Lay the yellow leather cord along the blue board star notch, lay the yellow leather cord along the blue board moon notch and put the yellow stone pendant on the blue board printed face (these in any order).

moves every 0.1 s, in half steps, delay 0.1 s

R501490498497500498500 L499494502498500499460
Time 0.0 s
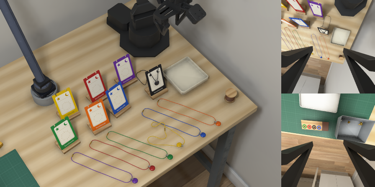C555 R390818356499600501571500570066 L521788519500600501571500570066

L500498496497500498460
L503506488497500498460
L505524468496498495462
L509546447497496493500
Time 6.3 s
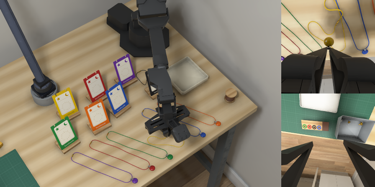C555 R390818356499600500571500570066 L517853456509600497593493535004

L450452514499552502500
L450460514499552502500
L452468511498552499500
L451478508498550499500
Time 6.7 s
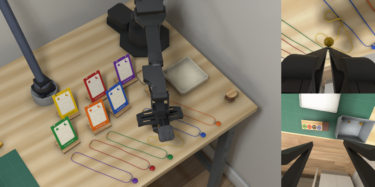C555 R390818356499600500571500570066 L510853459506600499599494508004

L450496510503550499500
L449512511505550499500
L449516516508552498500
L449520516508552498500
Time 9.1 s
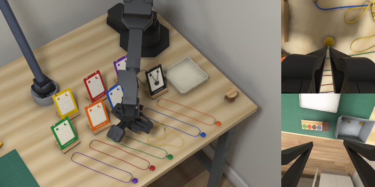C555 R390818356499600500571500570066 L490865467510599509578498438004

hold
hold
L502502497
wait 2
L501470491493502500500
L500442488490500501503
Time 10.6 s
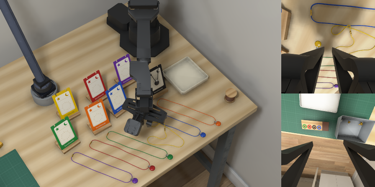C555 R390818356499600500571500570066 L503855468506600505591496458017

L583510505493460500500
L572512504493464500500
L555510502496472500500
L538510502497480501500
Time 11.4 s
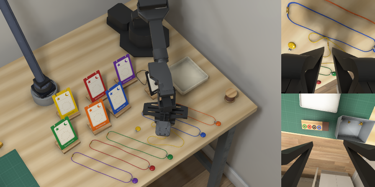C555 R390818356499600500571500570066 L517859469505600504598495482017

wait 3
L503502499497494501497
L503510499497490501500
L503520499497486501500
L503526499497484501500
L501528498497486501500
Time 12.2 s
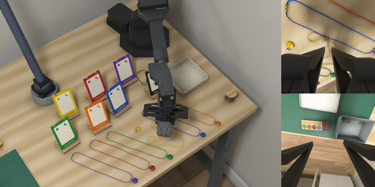C555 R390818356499600500571500570066 L517861469505600503599495487014

L500524500
L501518498
L501512498
hold
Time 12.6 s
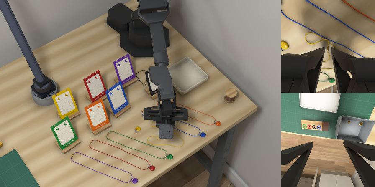C555 R390818356499600500571500570066 L517865469505600503600495491014

hold
hold
L501498498500498500496
hold
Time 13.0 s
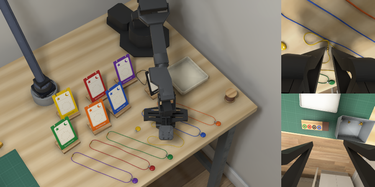C555 R390818356499600500571500570066 L517866469505600503600495491014

hold
L503496499498498499497
hold
L503496499498500499497
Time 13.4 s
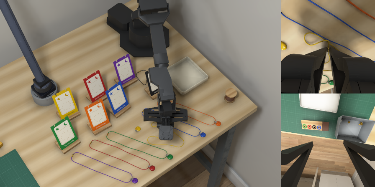C555 R390818356499600500571500570066 L516866469505600503600496492004

hold
hold
L503496499498500499505
hold
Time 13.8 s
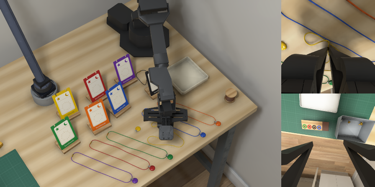C555 R390818356499600500571500570066 L516866469505600503600496492003

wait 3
L504472493494498499500
L504448489491498499500
L505434487489496498500
L507420485489494498500
L507406481485490498500
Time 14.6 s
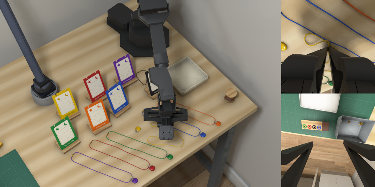C555 R390818356499600500571500570066 L517865470505600504600496493003

L507400481485486498500
L510392480485478498500
L510386480487474499500
L512380479486468501500
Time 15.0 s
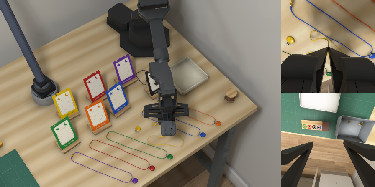C555 R390818356499600500571500570066 L517856469505600503600495501003

L513376478484462500500
L514374476482456499500
L517378475484452500500
L519394476487450499500
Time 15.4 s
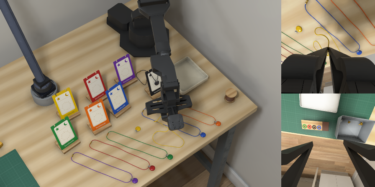C555 R390818356499600500571500570066 L519843466504600502597496525003

L518408478491450499500
L517414480491448499500
L515414479491448499500
L517416480491448499500
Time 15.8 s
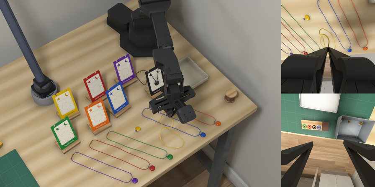C555 R390818356499600500571500570066 L521833464504600500588496548003

L517416483491448499500
L517416483491450499500
L516416481491450499500
L515416483488450500500
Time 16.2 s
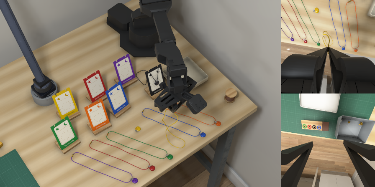C555 R390818356499600500571500570066 L523822461505600498571498570003

L513416487487450502500
L510414487483452501500
L509410489480452502500
L505394496476454502500
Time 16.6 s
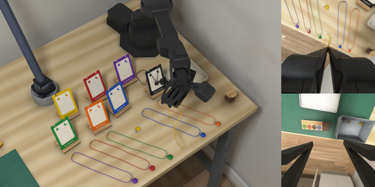C555 R390818356499600500571500570066 L524811459505600494550503587003

L501380505470456503500
L495378509466458503500
L488376512461458502500
L479376520462458501500
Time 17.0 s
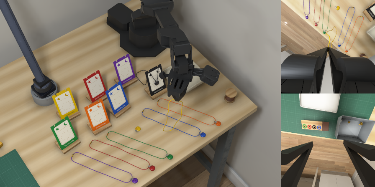C555 R390818356499600500571500570066 L525800458506599486527512596003

L466386529467460501500
L450398545475462503500
L437410558483462506500
L424420569486462508500
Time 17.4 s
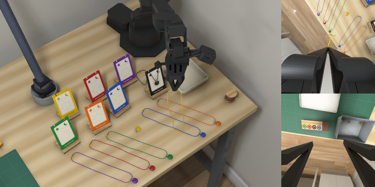C555 R390818356499600500571500570066 L520789461508597476504524597003

L412428578490462508500
L399436586496462511500
L388440594499464513500
L382444599501464514500
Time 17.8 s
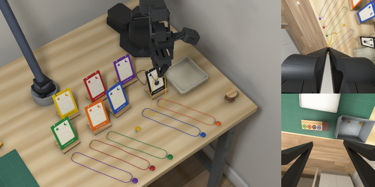C555 R390818356499600500571500570066 L507783470508597477481524595003

L378446602502466513500
L378450602503466514500
L379452600503466514500
L388454598503468514500
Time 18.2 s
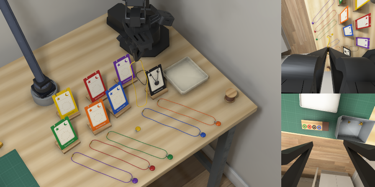C555 R390818356499600500571500570066 L489779483505598483460518590003

L396456592501470514500
L408456583499474513500
L422456572497478512500
L435458561497482512500
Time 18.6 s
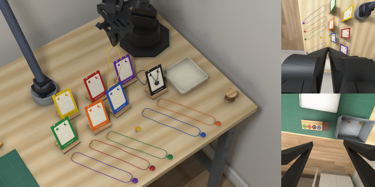C555 R390818356499600500571500570066 L473776494502599487443511582003

L448462552497486510500
L464464541495490509500
L475466534493494508500
hold
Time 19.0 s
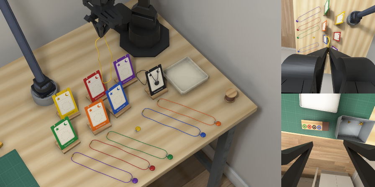C555 R390818356499600500571500570066 L465774500500599490436508577003

hold
L500470516492500505500
L502472515
hold
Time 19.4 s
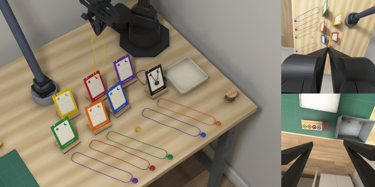C555 R390818356499600500571500570066 L463774501499599490436507576003

hold
hold
hold
hold
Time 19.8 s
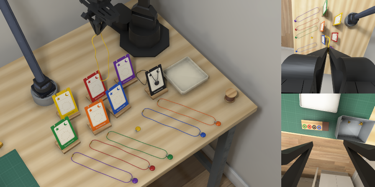C555 R390818356499600500571500570066 L463774501499599490436507576003

hold
hold
hold
hold
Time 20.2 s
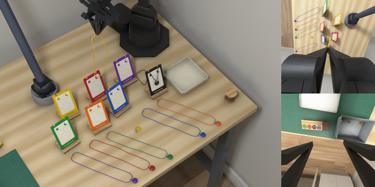C555 R390818356499600500571500570066 L463774501499599490436507576003

hold
hold
hold
hold
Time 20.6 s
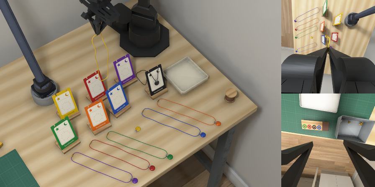C555 R390818356499600500571500570066 L463773501499599490436507576003

hold
hold
hold
hold
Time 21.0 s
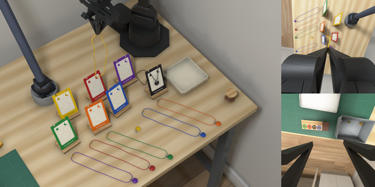C555 R390818356499600500571500570066 L463773501499599490436507576003

hold
hold
hold
hold
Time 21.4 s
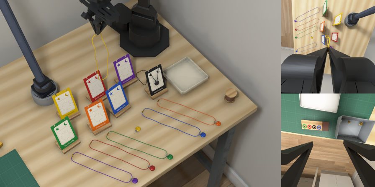C555 R390818356499600500571500570066 L463773501499599490436507576003

hold
hold
hold
R500488500
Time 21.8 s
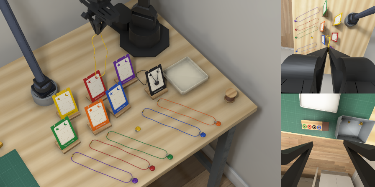C555 R390818356499600500571500570066 L463773501499599490436507576003

hold
hold
L504492512495498501500
L505508510496498500500
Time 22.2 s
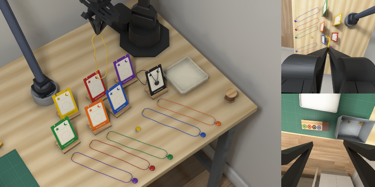C555 R390818356499600500571500570066 L463774501499599490436507576003

L507534511499496497500
L506556513499496497500
L509578512502496497500
L508596510503496495500
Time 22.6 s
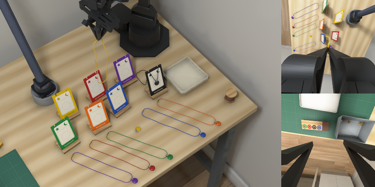C555 R390818356499600500571500570066 L464784501502600493434506575003

L506610506508494495500
L503616502511494497500
L505610499512496503500
L512600491514498508500
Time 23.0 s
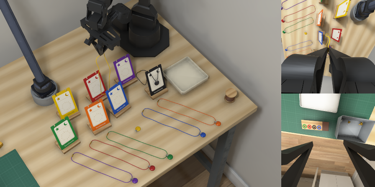C555 R390818356499600500571500570066 L464802502505600500432503574003

L522594483516498512500
L527588474517498515500
L532580470517498517500
L533570468516496519500
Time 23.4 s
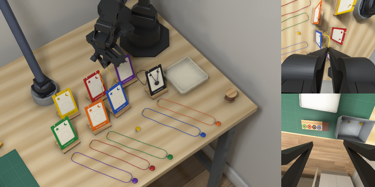C555 R390818356499600500571500570066 L468816499498600509433492573003

L533556464516496519500
L534542462515496518500
L534534462516498519500
L532528463515498521500
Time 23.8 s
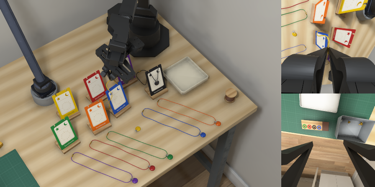C555 R390818356499600500571500570066 L473824494489598518433479571003

L528526468516498519500
L525522473515498518500
L518514478511498513500
L512506484507498511500
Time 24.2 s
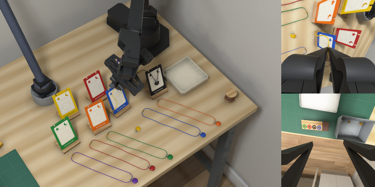C555 R390818356499600500571500570066 L477829490480594527435466568003

hold
hold
L501492494
hold
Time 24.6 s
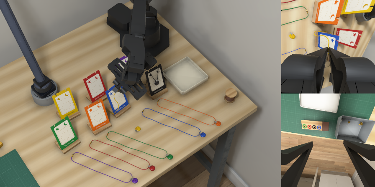C555 R390818356499600500571500570066 L477830489477593529436463567003

hold
L500490496497500501500
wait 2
L496478502494500499500
L492464509489502496500
L484454516485502493500
L475444522480504490500
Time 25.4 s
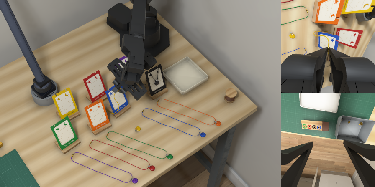C555 R390818356499600500571500570066 L477830490479593529435465568003

L467432527475506487500
L462424533473508484500
L457412540469508481500
L457404544467508480500
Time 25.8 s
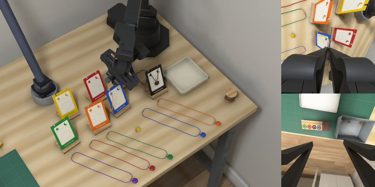C555 R390818356499600500571500570066 L472823494488597521435477572003

L460394544465506481500
L466388540466506482500
L476390537470504484500
L486394531472502488500
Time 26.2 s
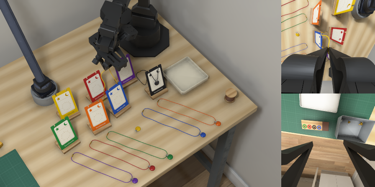C555 R390818356499600500571500570066 L466811500499600508435494576003

L493408526476502493500
L501422522480502495500
L504436516
L503448514
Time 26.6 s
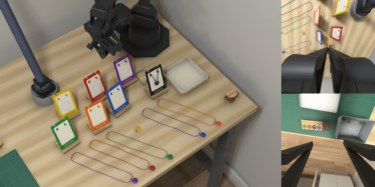C555 R390818356499600500571500570066 L466801503505600500436503577003

hold
hold
hold
hold
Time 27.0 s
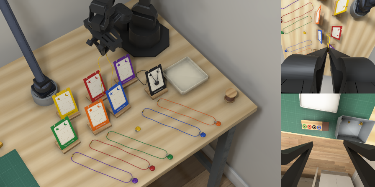C555 R390818356499600500571500570066 L466800503505600500436503577003

hold
hold
hold
hold
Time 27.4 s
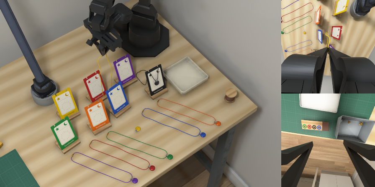C555 R390818356499600500571500570066 L466800503505600500436503577003

hold
hold
hold
L501472505
